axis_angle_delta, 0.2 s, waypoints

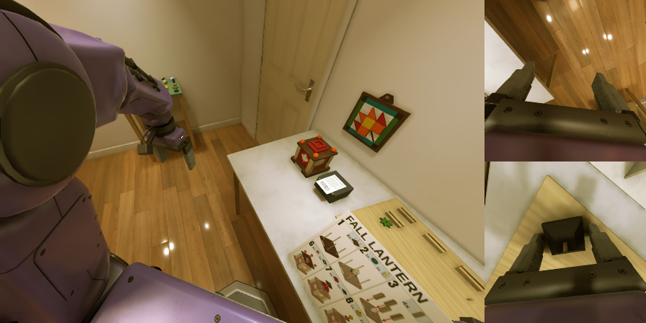R 240 -548 28, 0 0 -100, 14 99 0, 74. L 401 330 329, 0 0 -100, 0 100 0, 94. Base. Camera 126 23 712, 64 20 -74, 30 -95 0

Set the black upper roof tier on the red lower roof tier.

right position: 0.0 0.0 0.0; gripper: 4.8
left position: 0.0 0.0 0.0
base: 0.0 0.0 0.0
